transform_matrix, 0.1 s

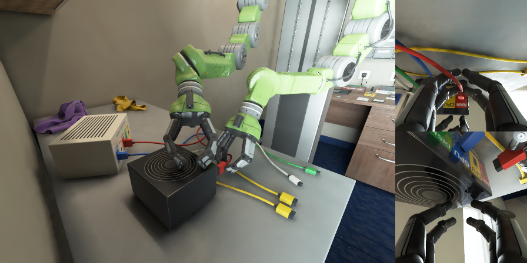R 708 81 115, 48 53 -70, -74 67 0, 33, tips 18 -23 146, 18 26 145, -18 18 144, -18 -18 145. L 584 80 38, 60 3 -80, -4 100 0, 0, tips 19 8 146, 18 -8 147, -18 -11 143, -18 11 143. Base. Camera 913 319 325, -62 -66 -41, -72 69 -2
right matrix: -0.472 -0.738 0.482 0.708 -0.514 0.675 0.530 0.081 -0.717 0.002 -0.698 0.115; gripper: 0.033; thumb: 0.018 -0.023 0.146; index: 0.018 0.026 0.145; middle: -0.018 0.018 0.144; ring: -0.018 -0.018 0.145
left matrix: -0.796 -0.044 0.604 0.584 -0.033 0.999 0.028 0.080 -0.605 0.002 -0.796 0.038; gripper: 0.000; thumb: 0.019 0.008 0.146; index: 0.018 -0.008 0.147; middle: -0.018 -0.011 0.143; ring: -0.018 0.011 0.143
base: 0.000 0.000 0.000

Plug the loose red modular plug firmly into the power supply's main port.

right matrix: -0.478 -0.739 0.475 0.707 -0.522 0.674 0.523 0.080 -0.706 0.002 -0.708 0.101; gripper: 0.018; thumb: 0.019 -0.023 0.146; index: 0.018 0.021 0.145; middle: -0.018 0.021 0.145; ring: -0.018 -0.021 0.146
left matrix: -0.796 -0.043 0.603 0.586 -0.033 0.999 0.028 0.081 -0.604 0.002 -0.797 0.037; middle: -0.018 0.005 0.135; ring: -0.018 -0.005 0.135
